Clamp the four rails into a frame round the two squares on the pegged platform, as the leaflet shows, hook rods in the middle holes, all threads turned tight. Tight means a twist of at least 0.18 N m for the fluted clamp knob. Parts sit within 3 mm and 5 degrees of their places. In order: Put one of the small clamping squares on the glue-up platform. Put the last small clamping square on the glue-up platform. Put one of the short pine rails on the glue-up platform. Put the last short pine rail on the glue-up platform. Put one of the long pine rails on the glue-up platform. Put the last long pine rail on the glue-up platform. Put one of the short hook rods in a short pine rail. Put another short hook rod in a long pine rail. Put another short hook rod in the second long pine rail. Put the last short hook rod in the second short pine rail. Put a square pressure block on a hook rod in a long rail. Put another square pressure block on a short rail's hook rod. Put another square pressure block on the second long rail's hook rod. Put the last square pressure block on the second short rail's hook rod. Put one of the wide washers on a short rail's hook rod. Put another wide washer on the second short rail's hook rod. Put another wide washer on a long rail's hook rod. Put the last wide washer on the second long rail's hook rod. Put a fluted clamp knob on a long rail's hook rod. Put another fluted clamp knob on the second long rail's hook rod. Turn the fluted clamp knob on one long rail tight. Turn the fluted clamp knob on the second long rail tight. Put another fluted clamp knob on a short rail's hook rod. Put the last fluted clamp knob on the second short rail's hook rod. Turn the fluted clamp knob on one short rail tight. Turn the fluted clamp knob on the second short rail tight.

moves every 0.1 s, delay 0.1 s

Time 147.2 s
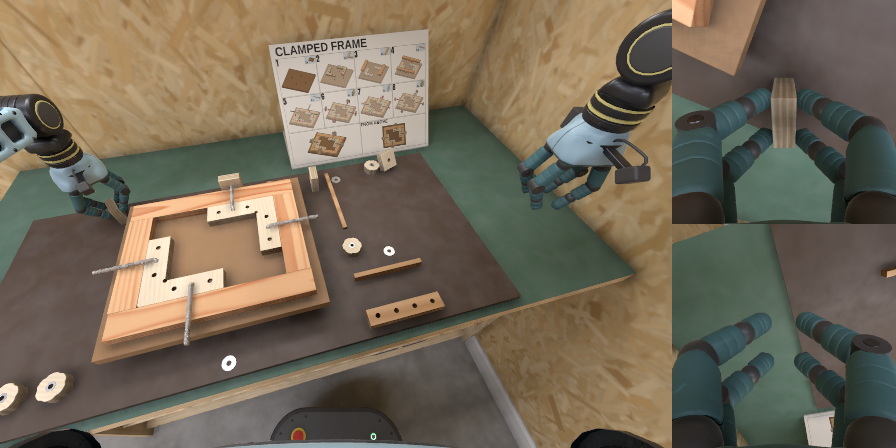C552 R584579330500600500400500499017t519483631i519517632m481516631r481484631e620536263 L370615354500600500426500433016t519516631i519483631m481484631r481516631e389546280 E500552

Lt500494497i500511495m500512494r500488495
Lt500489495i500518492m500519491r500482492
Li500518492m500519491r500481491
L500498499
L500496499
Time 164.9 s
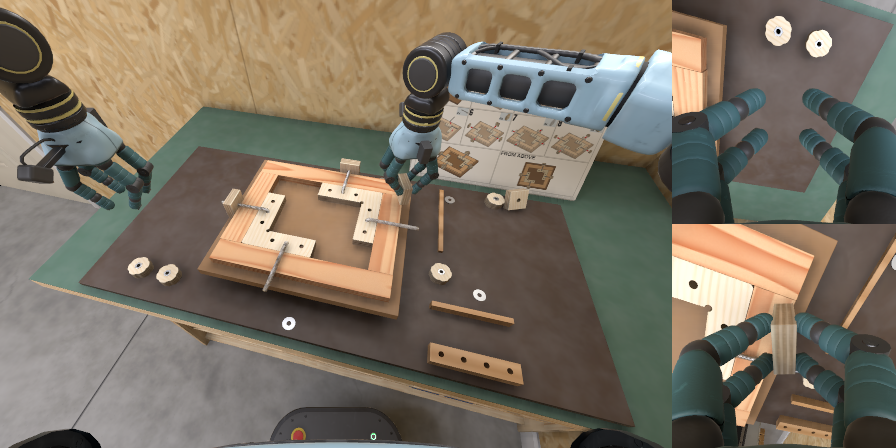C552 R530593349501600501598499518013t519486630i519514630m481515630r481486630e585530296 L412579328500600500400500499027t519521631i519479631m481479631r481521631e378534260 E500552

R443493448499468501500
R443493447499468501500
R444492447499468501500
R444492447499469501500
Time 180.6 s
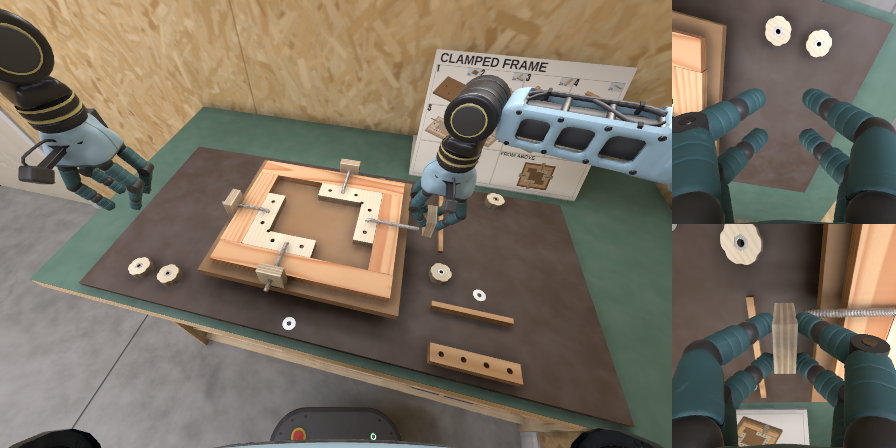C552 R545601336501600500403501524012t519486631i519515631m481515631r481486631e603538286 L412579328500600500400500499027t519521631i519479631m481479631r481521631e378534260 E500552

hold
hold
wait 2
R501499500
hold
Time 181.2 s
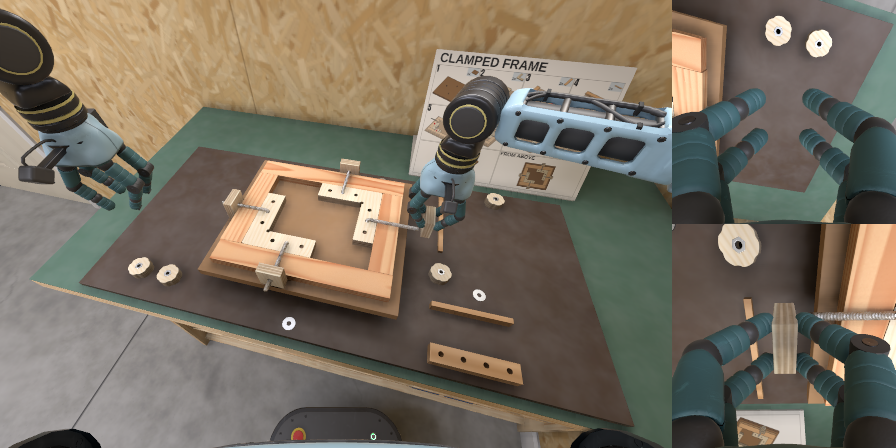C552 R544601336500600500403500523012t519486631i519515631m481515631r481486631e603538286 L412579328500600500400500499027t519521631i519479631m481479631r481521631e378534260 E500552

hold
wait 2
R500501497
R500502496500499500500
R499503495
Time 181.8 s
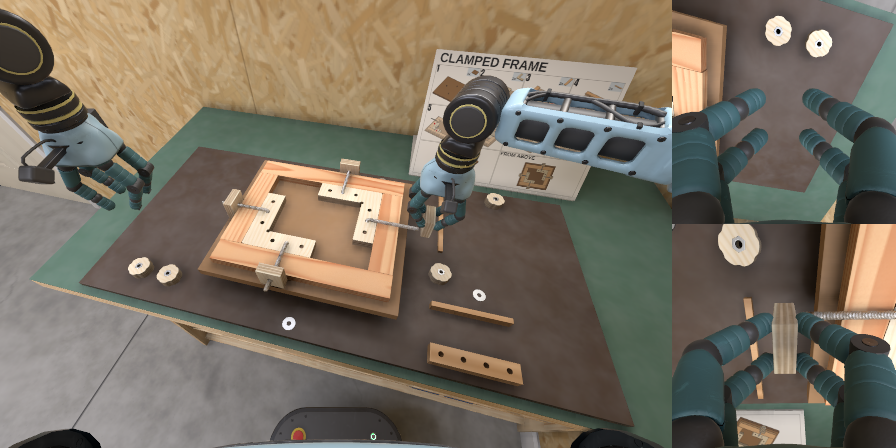C552 R544601336500600500403500523012t519486631i519515631m481515631r481486631e603538286 L412579328500600500400500499027t519521631i519479631m481479631r481521631e378534260 E500552

R499503495
R499503494
R499504494
R499504494500499500500
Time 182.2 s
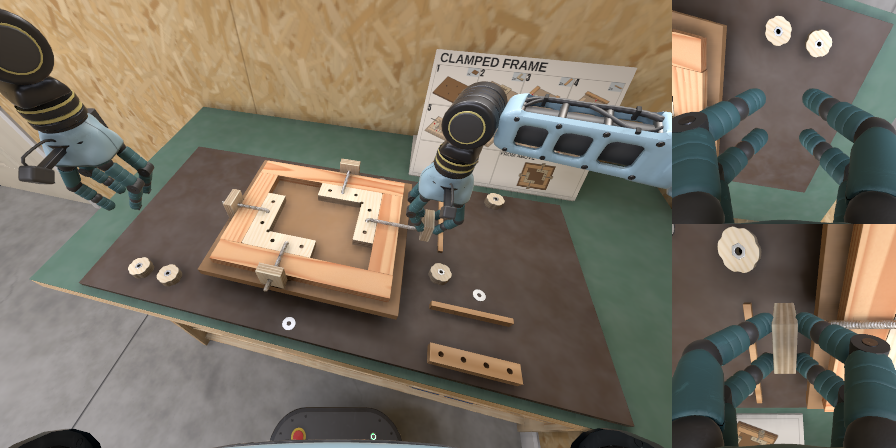C552 R544602334500600500403500523012t519486631i519515631m481515631r481486631e603538286 L412579328500600500400500499027t519521631i519479631m481479631r481521631e378534260 E500552

R498503495
R497502496
R495500498
R494500500
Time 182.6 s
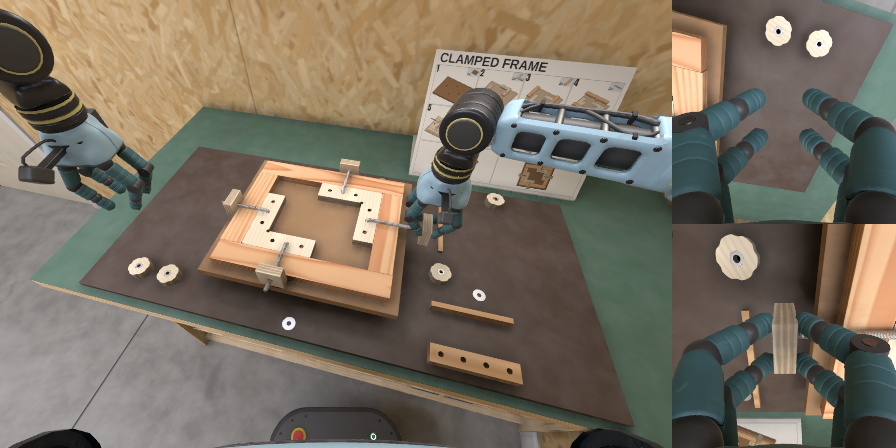C552 R543604333500600500402500522012t519486631i519515631m481515631r481486631e603539286 L412579328500600500400500499027t519521631i519479631m481479631r481521631e378534260 E500552

R494499500
R494499500
R494499500
R493499501
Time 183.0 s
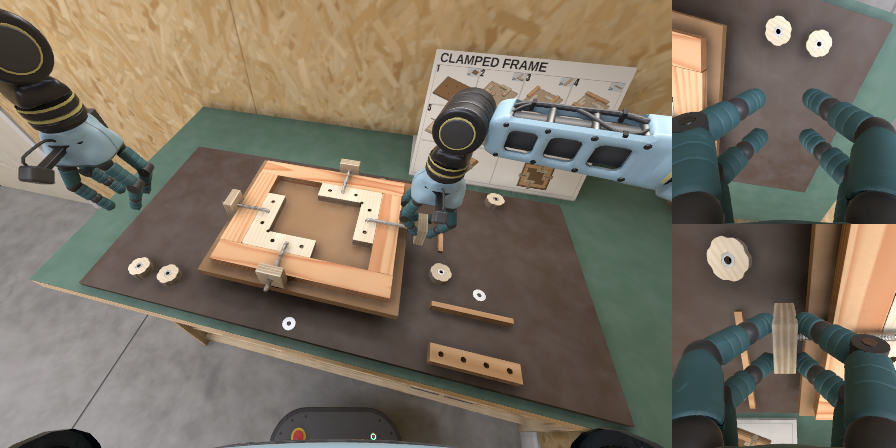C552 R540603333500600500402500522012t519486631i519515631m481515631r481486631e602539287 L412579328500600500400500499027t519521631i519479631m481479631r481521631e378534260 E500552

R493498501
R493498501
R494499500
R494500500t500511496i500481491
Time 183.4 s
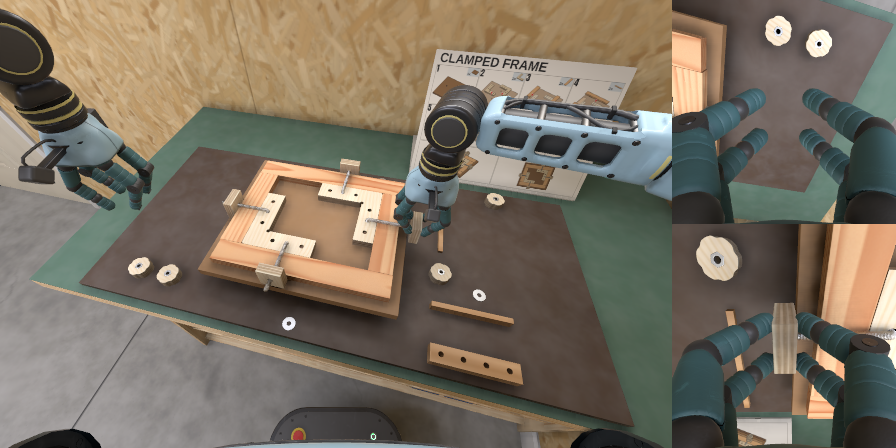C552 R538603334500600500402500522012t519486631i519515631m481515631r481486631e600538289 L412579328500600500400500499027t519521631i519479631m481479631r481521631e378534260 E500552

R494500500500501500500
R494500500
R494500500
R494500500
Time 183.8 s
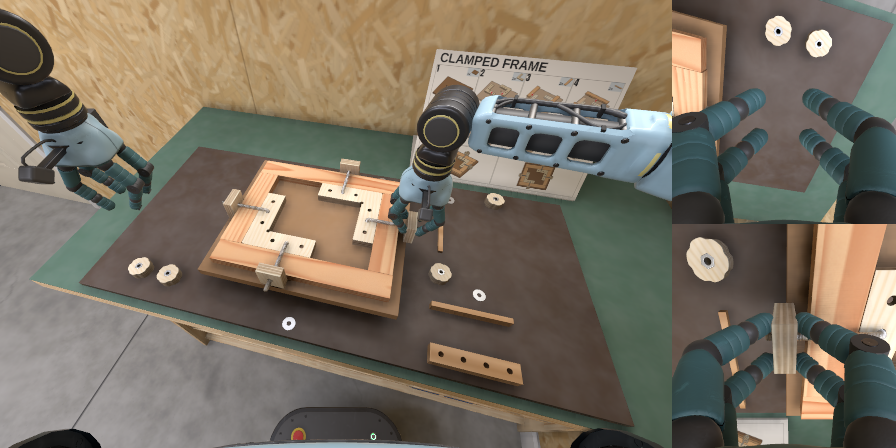C552 R535603334500600500403500523013t519486631i519515631m481515631r481486631e598539290 L412579328500600500400500499027t519521631i519479631m481479631r481521631e378534260 E500552

R494500500
R495500500
R496500500
R497500500
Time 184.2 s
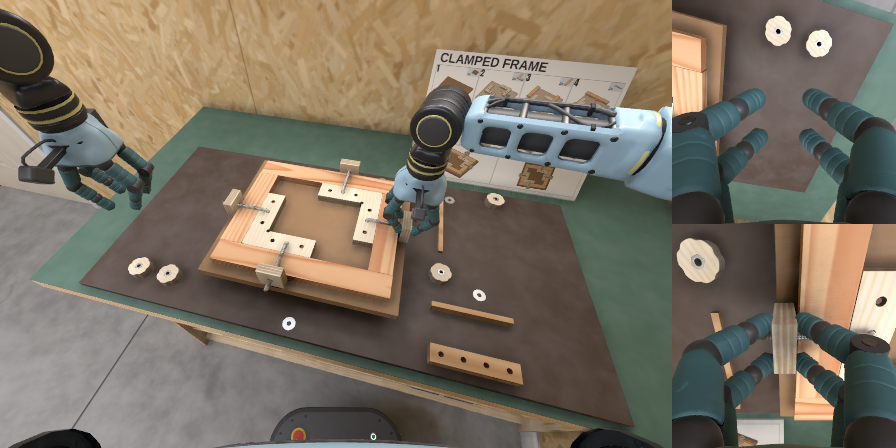C552 R533603334500600500403500523012t519486631i519515631m481515631r481486631e596539292 L412579328500600500400500499027t519521631i519479631m481479631r481521631e378534260 E500552

hold
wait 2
Li500500501r500501500
Lt500507501i500493502m500493502r500507502
Lt500521503i500479504m500479504r500521504
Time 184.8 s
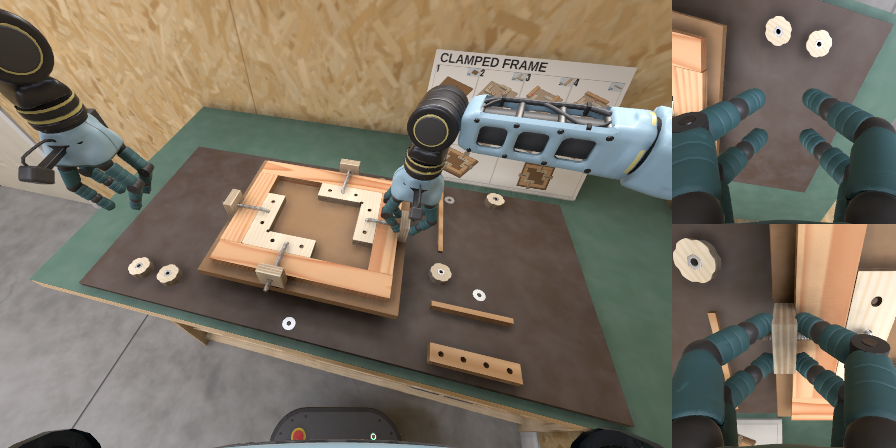C552 R532603335500600500403500523012t519486631i519515631m481515631r481486631e595539292 L412579328500600500400500499027t519522631i519478631m481478631r481522631e378534260 E500552

Lt500535502i500465502m500465502r500535502
Lt500535499i500462499m500462499r500538499
Lt500526496m500472496r500528496
Lt500513497
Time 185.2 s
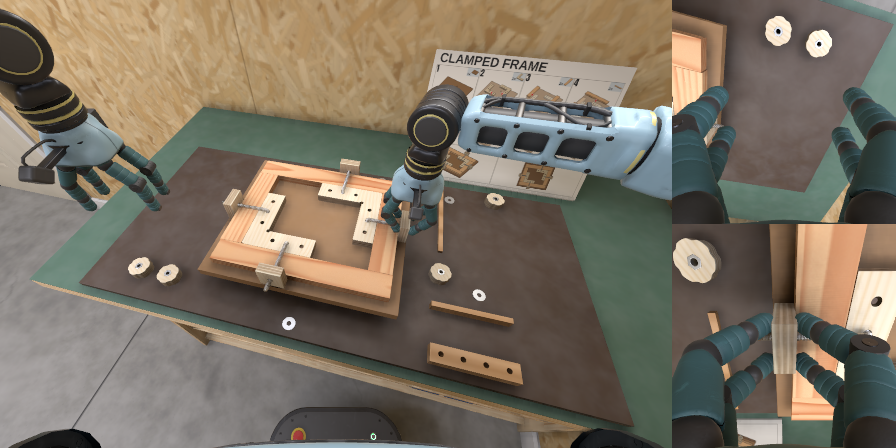C552 R533603335500600500403500523012t519486631i519515631m481515631r481486631e596539292 L412579328500600500400500499097t519558633i519444634m481444634r481556634e378534260 E500552

Li500494498
Lr500503499
Rt500508497i500485494m500486495r500513495 Lr500501500
Rt500503499i500495498m500495498r500505498
Rt500499500i500501500m500501500r500499500
Rt500497500i500503500m500503500r500497500
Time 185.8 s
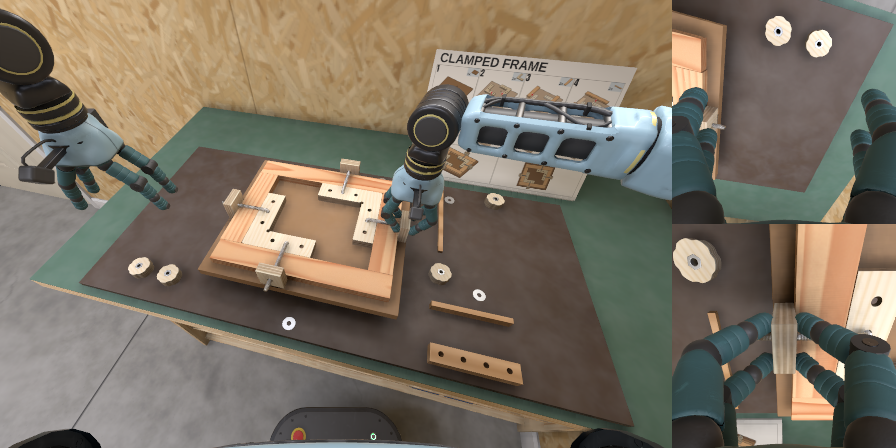C552 R533603335500600500403500523014t519485631i519515631m481515631r481485631e596539292 L412579328500600500400500499112t519566631i519435631m481434631r481566631e378534260 E500552

Rt500495500i500505500m500505500r500495500
Rt500494500i500506500m500506500r500494500
Ri500504500m500504500
hold
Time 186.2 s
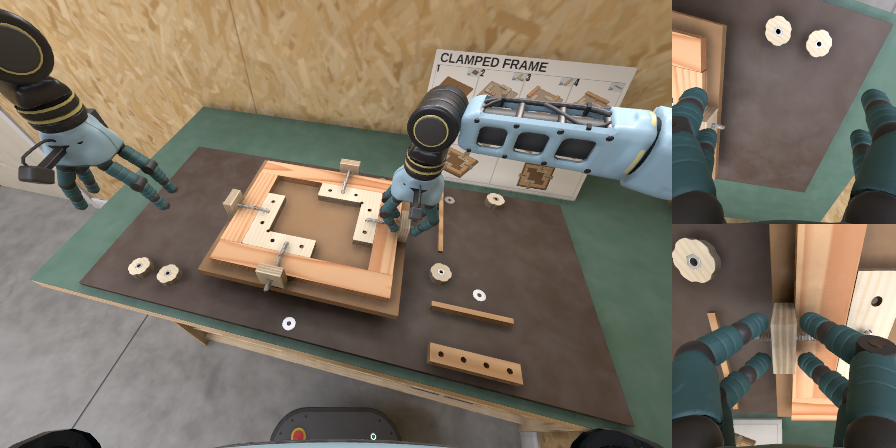C552 R533604335500600500403500523025t519480631i519520631m481520631r481480631e596539292 L412579328500600500400500499112t519566631i519434631m481434631r481566631e378534260 E500552

R501499499r500499500 L501499498t500494500i500505500m500506500r500494500
R501497499 L504500497500501500500t500488500i500511500m500512500r500488500
R501494499 L509501495t500489500i500511500m500512500r500488500
R501487499 L517502491500501500500t500489500i500510500m500512500r500489500
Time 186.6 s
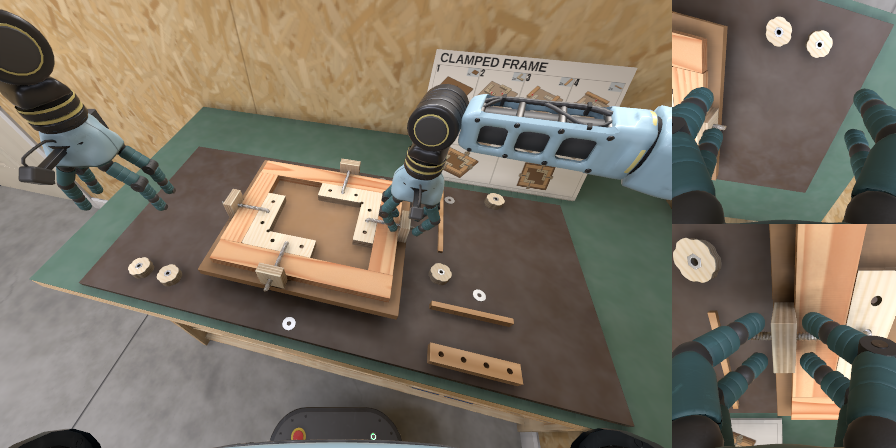C552 R533603335500600500403500523027t519478631i519521631m481521631r481478631e596539292 L412579328500600500400500499100t519558632i519441632m481442631r481558631e378534260 E500552

R503480499e500490498 L526503487500502500500t500489500i500510500m500511500r500489500
R511472498500499500500e506487493 L534505483500503500500t500489497i500510499m500512496r500489497
R522468497500497500500 L539506481500503500500t500490491i500510495m500512490r500489492
R537470496500495500500 L542506480500503499500t500486485i500510490m500515485r500487486e505494508
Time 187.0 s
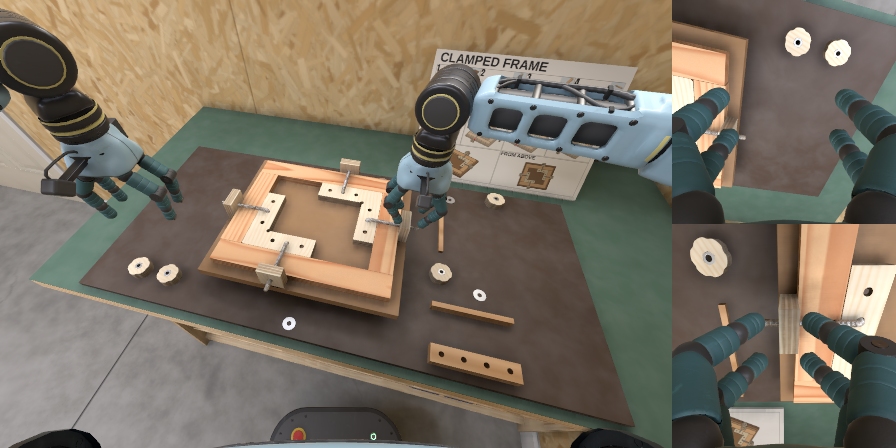C552 R534597335500600500403500522027t519478631i519521631m481521631r481478631e597535291 L420580324500600500400500501079t519546631i519451632m481453631r481547631e378534261 E500552

R550475495500493500500 L544506479500503499500t500485484i500517482m500515484r500484483e507491510
R560479494500492500500 L544506479500504499500t500488487i500515484m500512487r500487486
R566482493500491500500 L543506479500504500500t500492491i500512487m500509490r500490489
R569483493500491500500 L543506479500504500500t500497497i500507492m500503496r500497496
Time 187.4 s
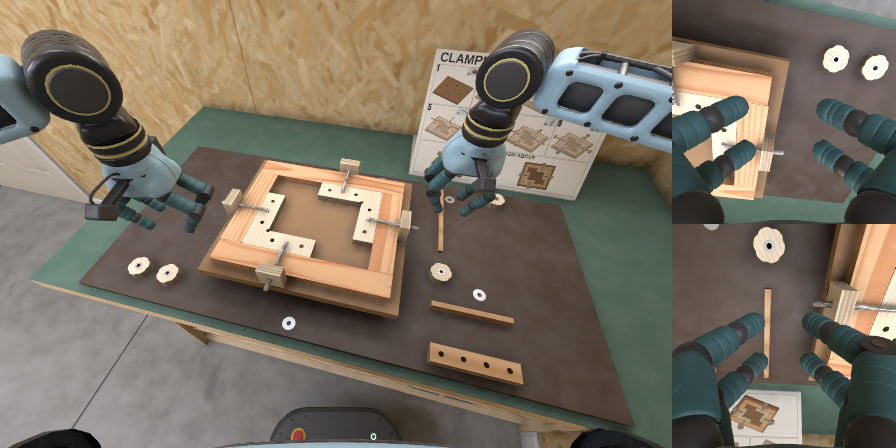C552 R552586333500600500401499514027t519478631i519521631m481521631r481478631e606534282 L437583317500600500400500506041t519528612i519470615m481472613r481529614e380531264 E500552

R569485493499491499500 L542507479499503499500t500498498i500502497m500502497r500498497
R563486494499491499500e520505470 L543507479499503499500i500502498m500501499r500498499
R554488495499492499500e514502476 L542507480500503499500t500498499i500502500m500503499r500497499
R540491496500495499500 L542507480500504499500t500500499i500500499m500501500r500499500
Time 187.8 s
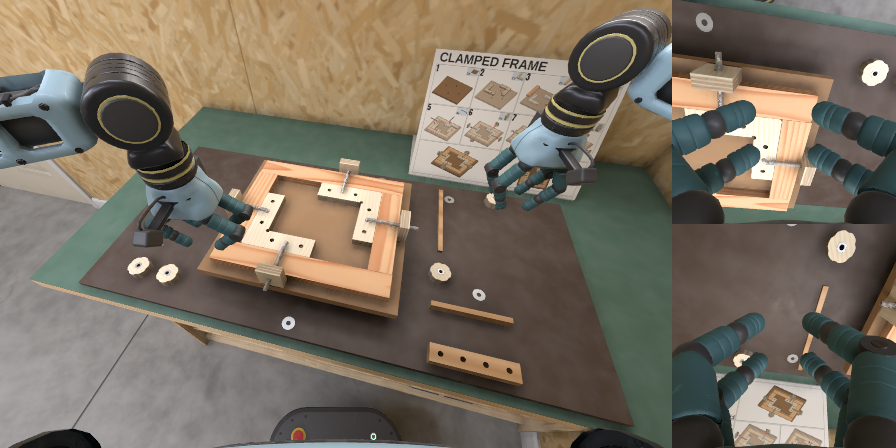C552 R575581332499600500400499502027t519478631i519521631m481521631r481478631e616537269 L452586310499600500400499510034t519525610i519474610m481475610r481525610e385529271 E500552

R526494497500497499500 L542507479500504499500i500500499r500500499e525488523
R513496498 L542507479500504499500i500500499e528488524
R505498498500499499500 L542507480500503499500t500500501e531489524
L542507480500503499500e533491524
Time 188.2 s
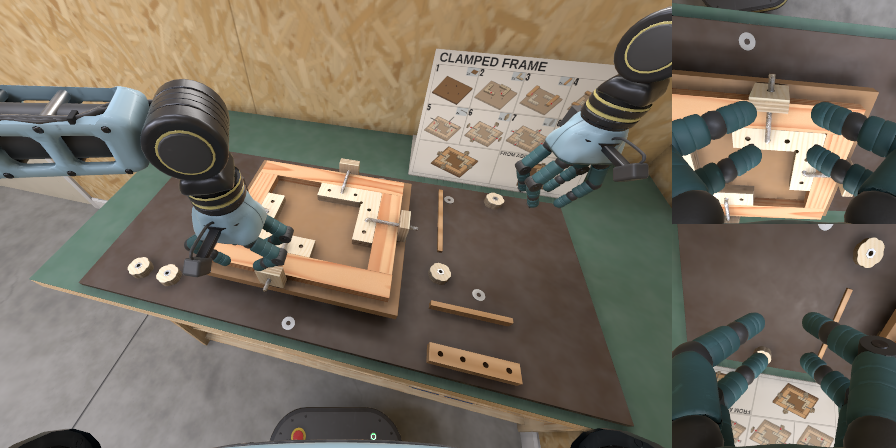C552 R584579331499600500400499499027t519478631i519521631m481521631r481478631e619537264 L467588303499600500401499515033t519525609i519475609m481476609r481525609e393524279 E500552

L542507479500503499500e536492523
L542506479500504499500e538493522
L542506479500504499500e540495521
L542507480500504499500e542496519
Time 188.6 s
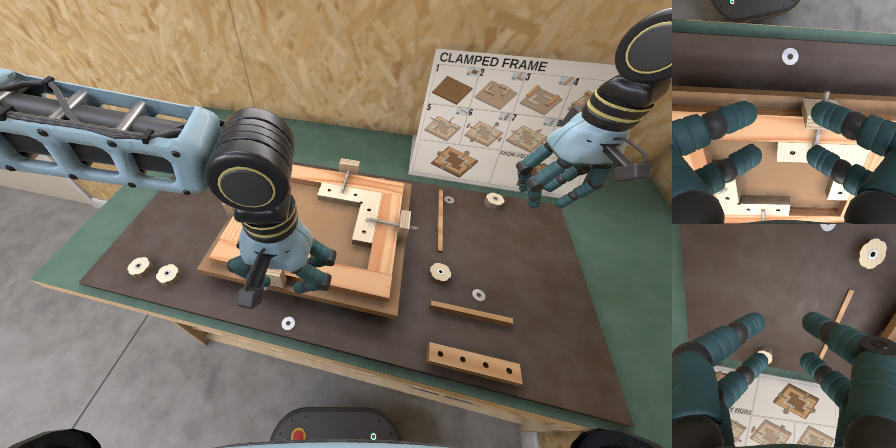C552 R584579331500600500400500498027t519478631i519521631m481521631r481478631e619537264 L480591297499600500402499518033t519525610i519475609m481476610r481525609e406521288 E500552

L542508480500503499500e543498517
L541508481500503499500e544499514
L539510482500503499500e542502512
R499499499 L532518484500503499500e537505510
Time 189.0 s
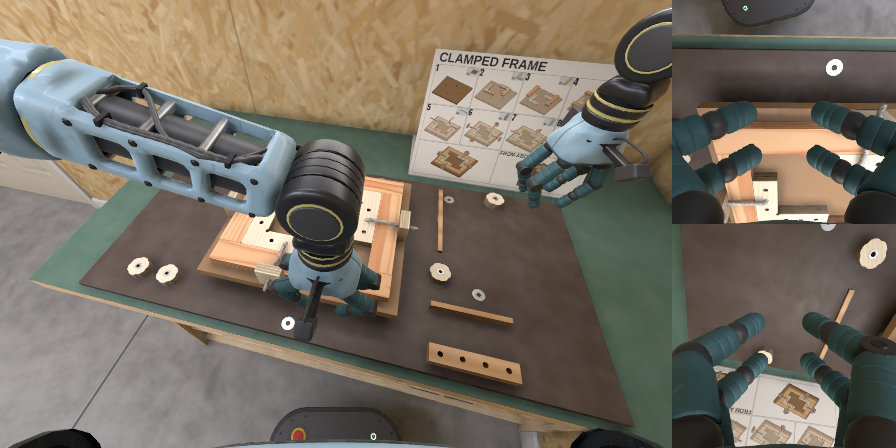C552 R584579331500600500400500498027t519478631i519521631m481521631r481478631e619537264 L497594289499600500403499522033t519525610i519475609m481476610r481525609e422519294 E500552

L525526488e531510509
L514532492e522513508
L507533496e515514507
L502527498
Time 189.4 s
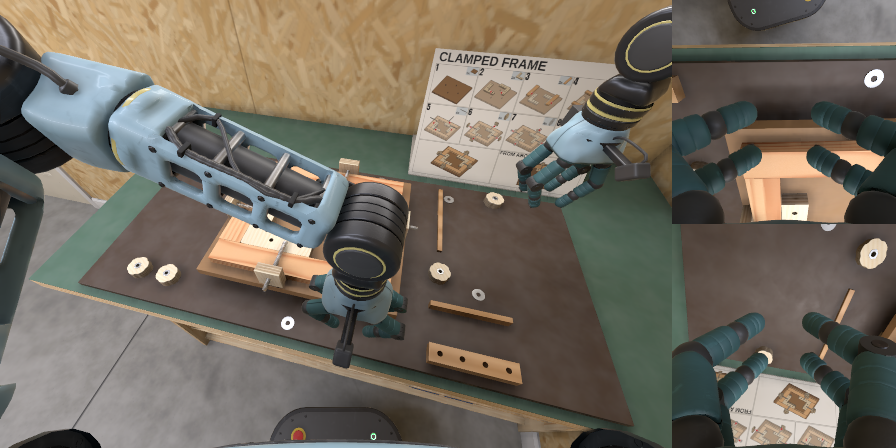C552 R584579331500600500400500498027t519478631i519521631m481521631r481478631e619537264 L505603286499600500403499525033t519525610i519475609m481476610r481525609e434522298 E500552

L500519499
L499510499
hold
hold
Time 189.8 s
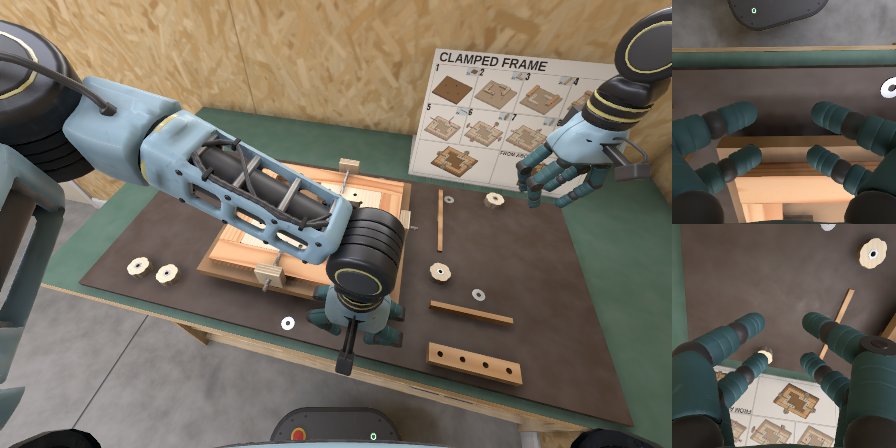C552 R584579331500600500400500498027t519478631i519521631m481521631r481478631e619537264 L506610286499600500403499525033t519525610i519475609m481476610r481525609e436525299 E500552

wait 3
R498499499
L498500500
hold
R498499499
hold
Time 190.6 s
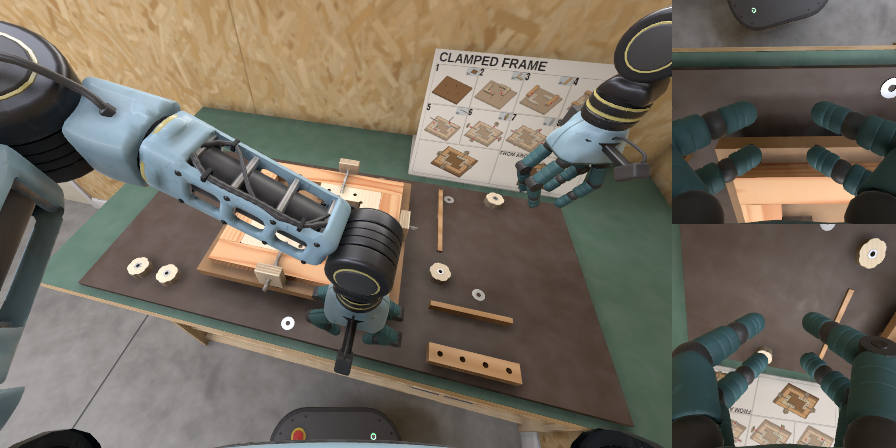C552 R584579331500600500400500498027t519478631i519521631m481521631r481478631e619537264 L505610286500600500403500525033t519525610i519475609m481476610r481525609e436526299 E500552

hold
hold
B500501505
B501504518
B502509536
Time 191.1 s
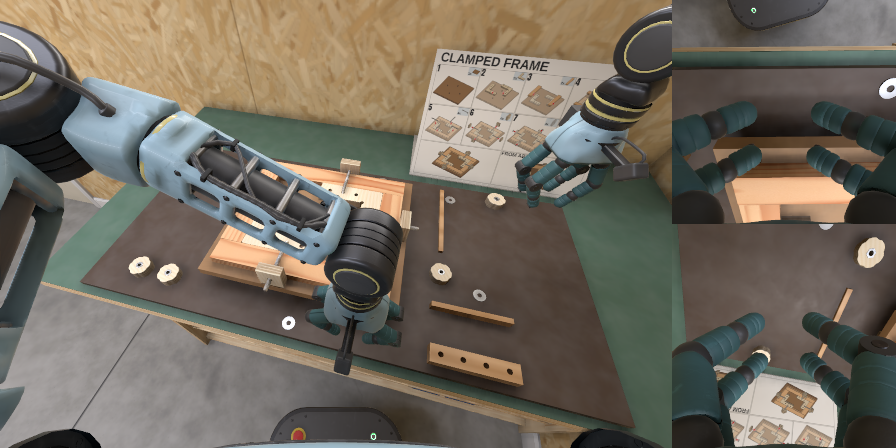C552 R584579331500600500400500498027t519478631i519521631m481521631r481478631e619537263 L505610286499600500403499525033t519525610i519475609m481476610r481525609e436526300 E500552

B503512551
B504514560
B504514561
B503513554
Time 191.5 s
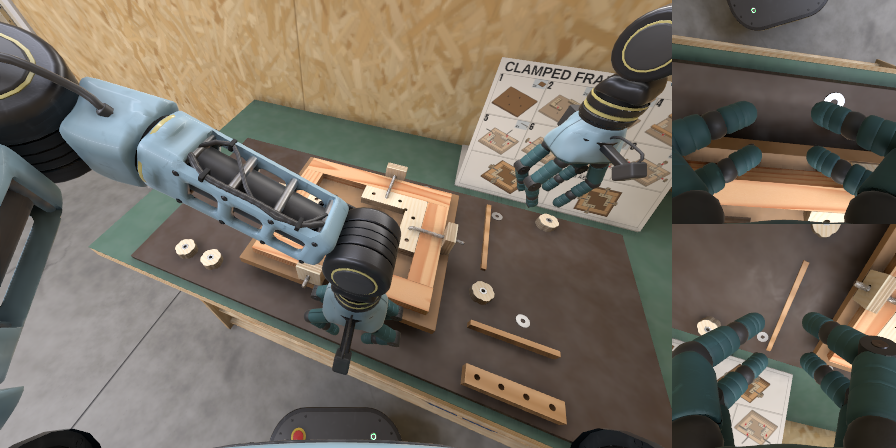C552 R583579331500600500400500498027t519478631i519521631m481521631r481478631e621537261 L505610286500600500403500525033t519525610i519475609m481476610r481525609e439526300 E500552

B502510541
B502506523
R501499498
hold
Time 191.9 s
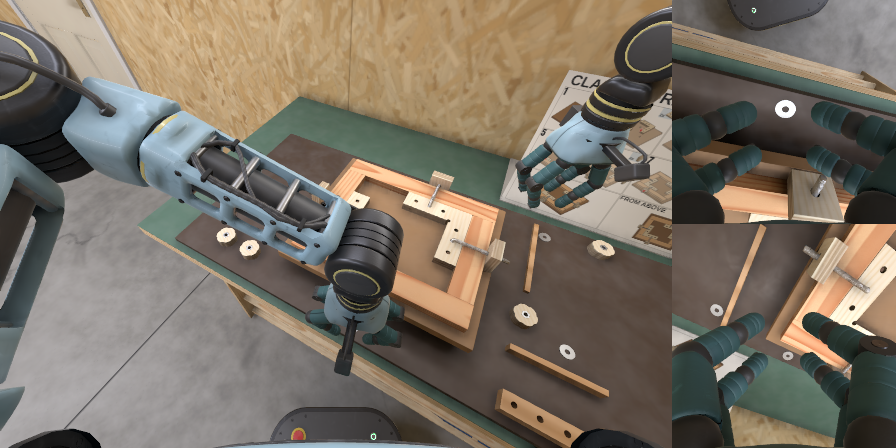C552 R584579331500600500400500498027t519478631i519521631m481521631r481478631e620537264 L506610286500600500403500525033t519525610i519475609m481476610r481525609e437526299 E500552

L501500499
hold
hold
hold
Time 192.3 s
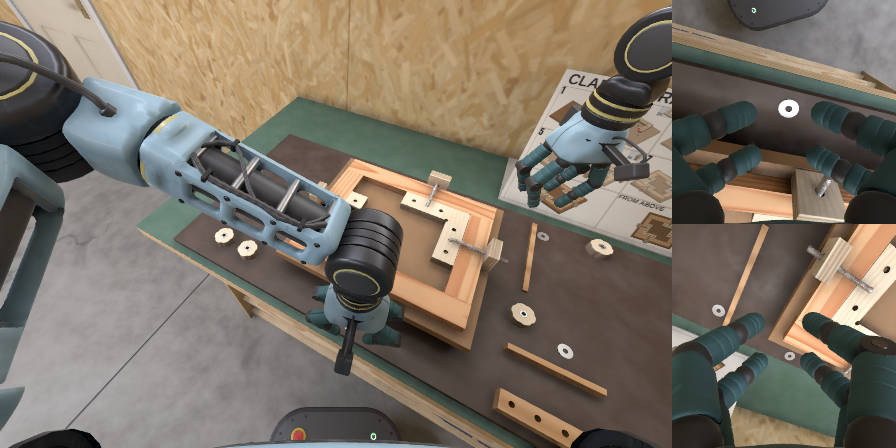C552 R584579331500600500400500498027t519478631i519521631m481521631r481478631e619537264 L505610286499600500403500525033t519525610i519475609m481476610r481525609e436526299 E500552

hold
hold
L499504499
L498509499
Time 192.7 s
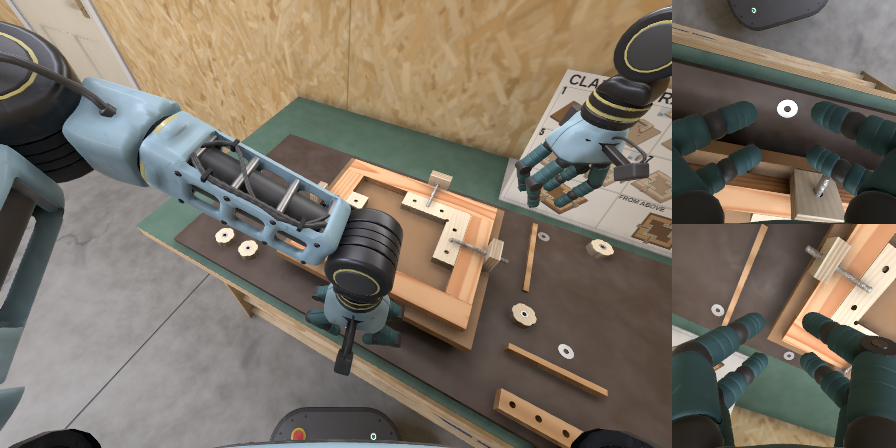C552 R584579331500600500400500498027t519478631i519521631m481521631r481478631e619537264 L505610286500600500403500525033t519525610i519475609m481476610r481525609e436526299 E500552

L497518500
L497526500
L497531501500499500500
L497531500
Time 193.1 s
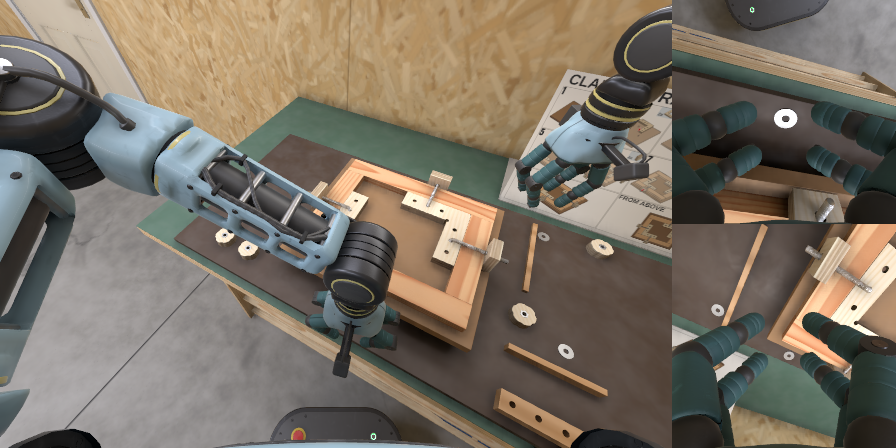C552 R584579331500600500400500498027t519478631i519521631m481521631r481478631e619537264 L505616286499600500403500525033t519525610i519475609m481476610r481525609e437528300 E500552

L498526500
L498520499
L499512499
L499506499
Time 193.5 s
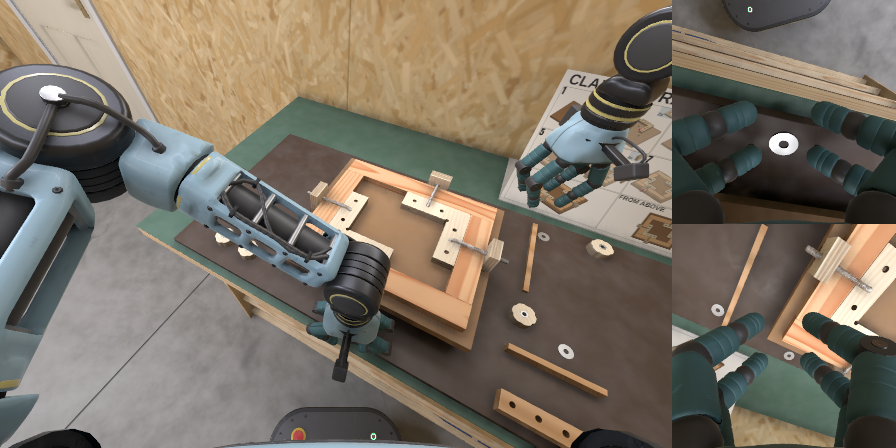C552 R584579331500600500400500498027t519478631i519521631m481521631r481478631e619537264 L504626286499600499403499524033t519525610i519475609m481476610r481525609e439534301 E500552

hold
L499501499
Le501498500
Lm500499500
hold
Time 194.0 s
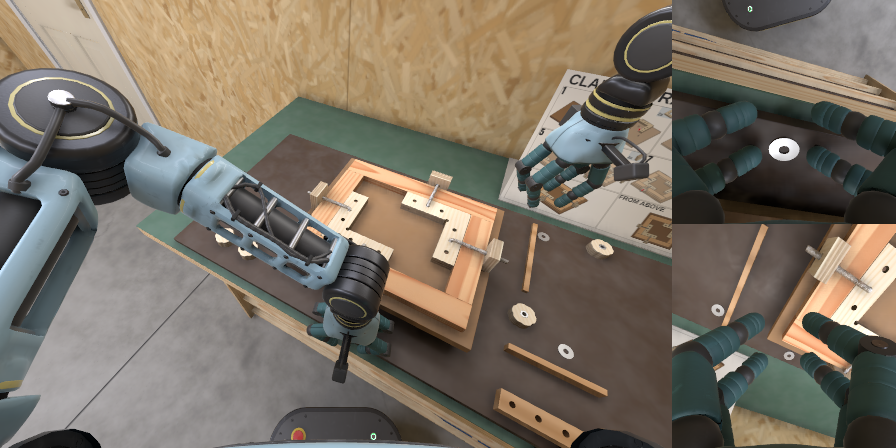C552 R584579331500600500400500498027t519478631i519521631m481521631r481478631e619537264 L504627286500600500403500524033t519525610i519475609m481476609r481525609e440535302 E500552

hold
hold
L498500499501500499500
hold
Lt500496499i500505500m500505500r500495500
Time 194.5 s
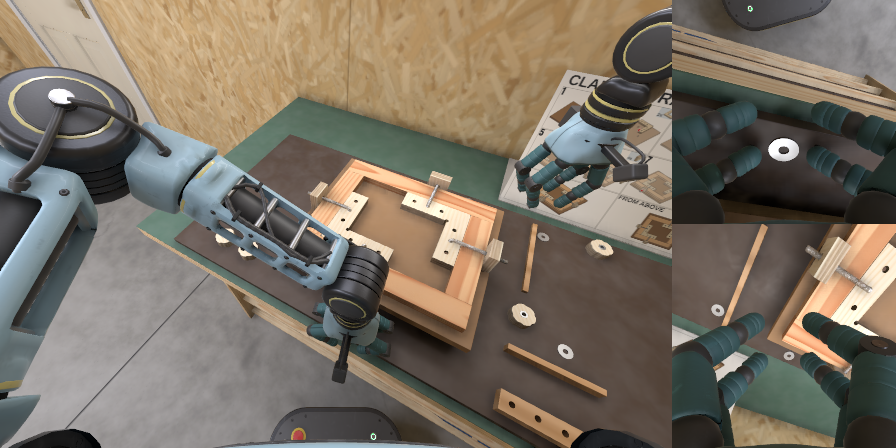C552 R584579331500600500400500498027t519478631i519521631m481521631r481478631e619537264 L504628286500600500403500524033t519525610i519475609m481476609r481525609e440534302 E500552

L499500499500500500500m500505500
Lt500495499i500505500m500505500r500495500
Lt500495500i500505500m500505500r500495500
Lt500495500i500505500m500505500r500495500
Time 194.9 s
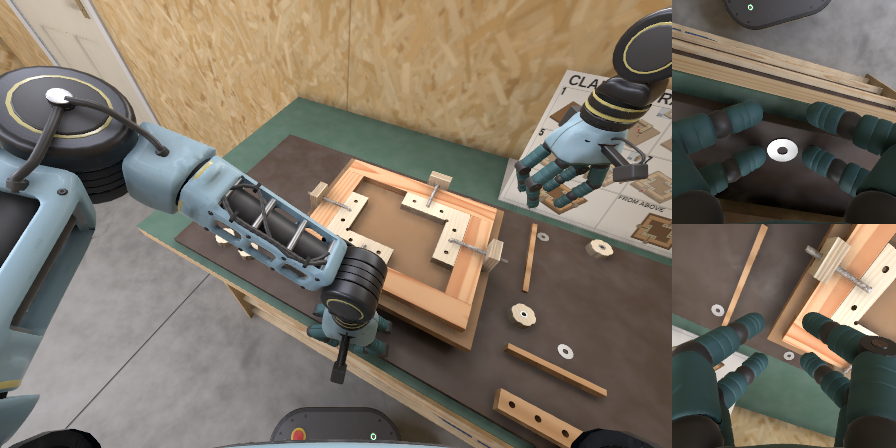C552 R584579331500600500400500498027t519478631i519521631m481521631r481478631e619537264 L504628286500600500403500524025t519521609i519479609m481479609r481521609e439534302 E500552

Lt500495500i500505500m500505500r500495500
Lt500495500i500505500m500505500r500495500
Lt500495500i500505500m500505500r500495500
Lt500495500i500505500m500505500r500495500
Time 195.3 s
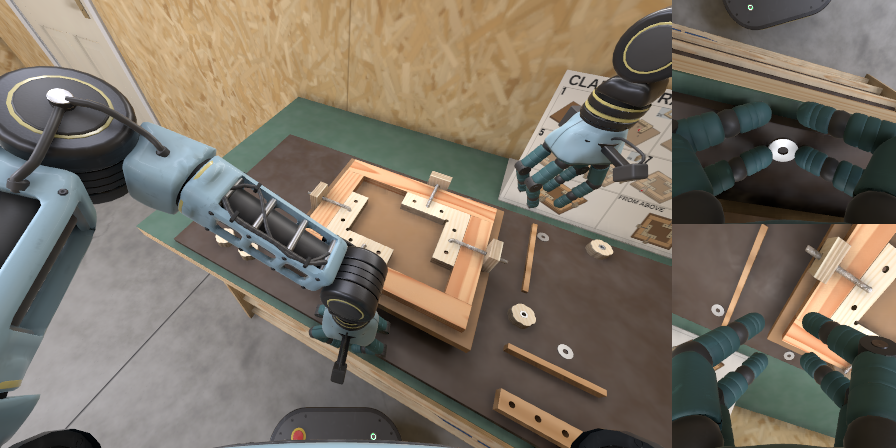C552 R584579331500600500400500498027t519478631i519521631m481521631r481478631e619537264 L504628286500600500403500524014t519515609i519485609m481485609r481515609e439534302 E500552

Lt500495500i500505500m500500501r500501500
Lt500495500i500505500m500500499r500500499
Lt500495500i500505500m500500499r500500499
Lt500495500i500505500
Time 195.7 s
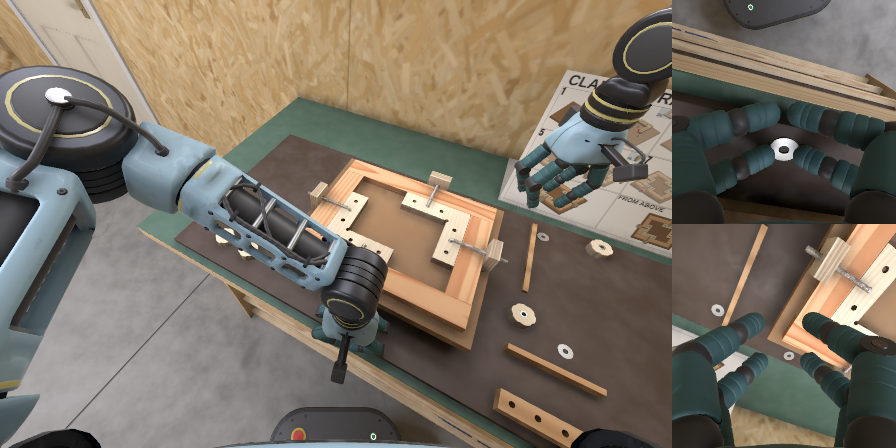C552 R584579331500600500400500498027t519478631i519521631m481521631r481478631e619537264 L504627286500600500403500524002t519509609i519490609m481486610r481515609e439534302 E500552

Lt500500499i500501499m500502499r500498499
Lt500500499i500501498m500503499r500497499
hold
Lt500498499i500503498m500505498r500495498
Lt500497499i500504498m500506498r500494498
Lt500499499i500502499m500504498r500496498
Lr500496498
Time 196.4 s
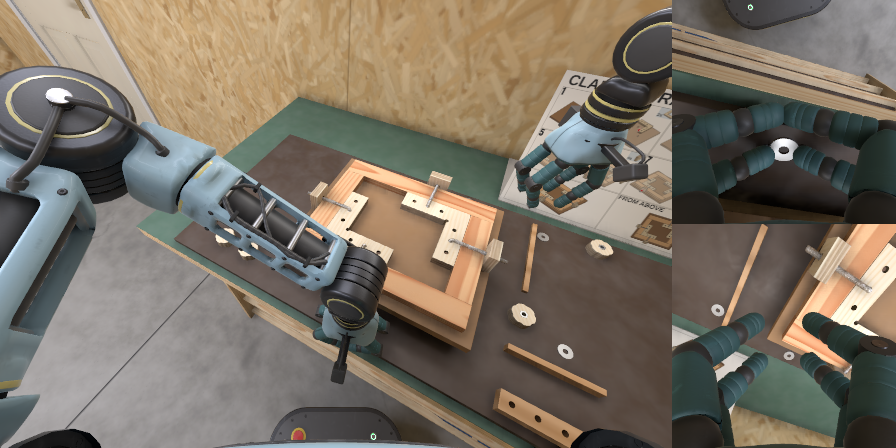C552 R584579331500600500400500498027t519478631i519521631m481521631r481478631e619537264 L504628286500600500403500524000t519506608i519493608m481486609r481515609e439534302 E500552

hold
Rt500494502i500507502m500507502r500494502
Rt500479504i500521504m500521504r500479504
Rt500469502i500535502m500535502r500465502
Rt500463498i500538498m500538498r500462498
Ri500528496r500472496
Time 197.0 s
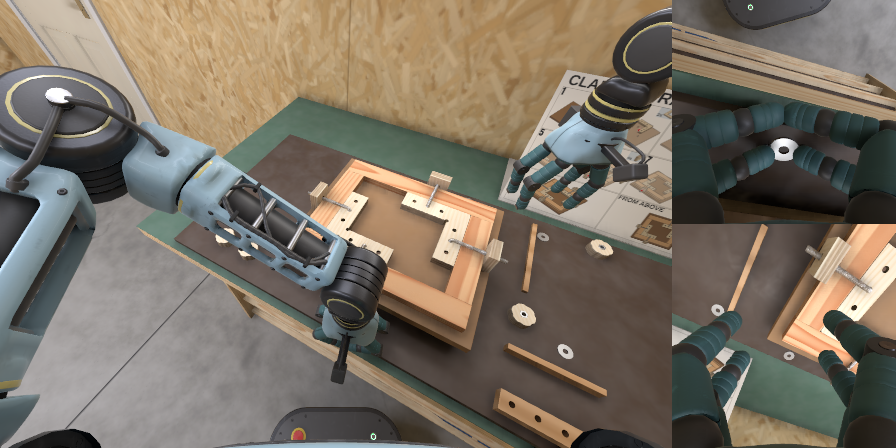C552 R584579331500600500400500498074t519454635i519544635m481544635r481456635e619537264 L504627286500600500403500524000t519506608i519493608m481486609r481515609e439534302 E500552

Rm500516497
hold
hold
R499499500500504500500t500505500i500494500m500494500r500506500 L499500499
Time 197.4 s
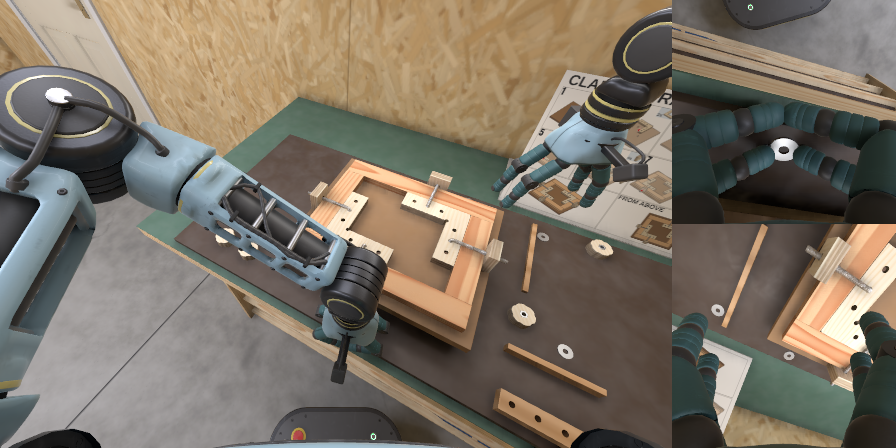C552 R584579331500600500400500498112t519435631i519565631m481566631r481435631e619537264 L504627286500600500403500524000t519506608i519493608m481486609r481515609e439534302 E500552

R499499501500509500500t500511500i500488500m500488500r500512500 L499498499
R499499504500518500500t500511500i500488500r500512500 L497491500
R499500506500526500500t500510499i500489499m500490499r500511499 L494483502
R499500508500535500500t500510500i500489500m500490500r500511500 L485474506500499500500
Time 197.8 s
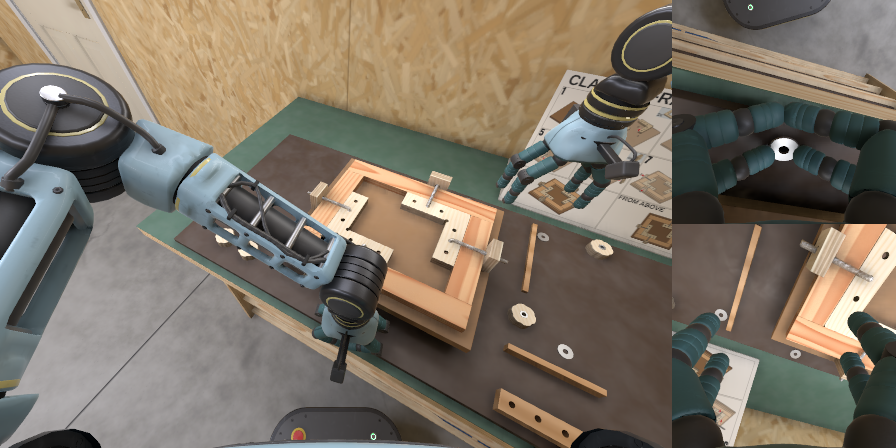C552 R584579332500600500401500512093t519445632i519554631m481555632r481446631e618537265 L504626286500600500403500524000t519506608i519493608m481486609r481515610e439534301 E500552

R499501509500541500500t500511497i500489496m500489499r500511496 L475468510500498500500
R500501510500545499500t500512490i500488489m500489493r500512489 L463463516500497500500
R500502510500546499500t500514485i500485485m500488488r500515485 L453462521500497500500
R500503511501546499500t500515484i500485484m500484483r500515484e495496508 L446462524500496501500e437483474
